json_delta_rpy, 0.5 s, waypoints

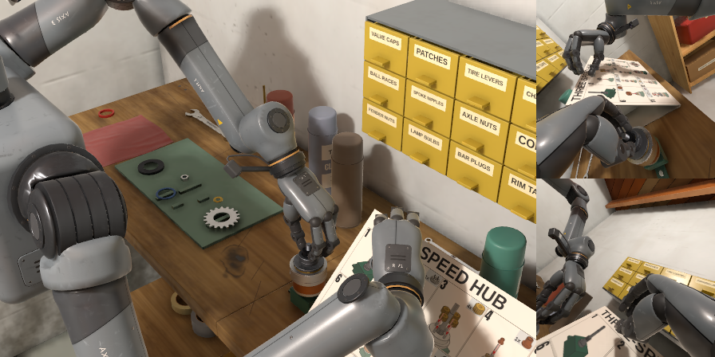R 472 -358 1131, 62 55 -56, 40 39 83, 12, tips 17 32 124, 25 61 124, 6 61 124, -14 61 121. L 449 -196 1031, 0 0 -100, -12 99 0, 17, tips 16 -31 123, 25 -64 124, 6 -66 124, -13 -40 61. Base. Camera -139 -918 1780, 49 68 -54, 80 -60 -5

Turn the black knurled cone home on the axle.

{"right": {"position": {"x": -0.1, "y": -0.9, "z": -0.3}, "thumb": {"thumb_x": 0.5, "thumb_y": -1.3, "thumb_z": 0.1}, "index": {"index_x": 0.1, "index_y": -0.6, "index_z": 0.3}, "middle": {"middle_x": 0.0, "middle_y": -0.7, "middle_z": 0.3}, "ring": {"ring_x": -0.1, "ring_y": 0.3, "ring_z": -0.1}}, "left": {"position": {"x": 0.0, "y": -3.0, "z": 0.5}, "rotation": {"roll": -0.4, "pitch": 0.0, "yaw": 63.1}, "grip": 0.22, "thumb": {"thumb_x": 0.9, "thumb_y": 2.0, "thumb_z": 1.0}, "index": {"index_x": 0.0, "index_y": -1.4, "index_z": 0.5}, "middle": {"middle_x": 0.0, "middle_y": -0.9, "middle_z": 0.1}, "ring": {"ring_x": -0.1, "ring_y": -0.3, "ring_z": 2.1}}}
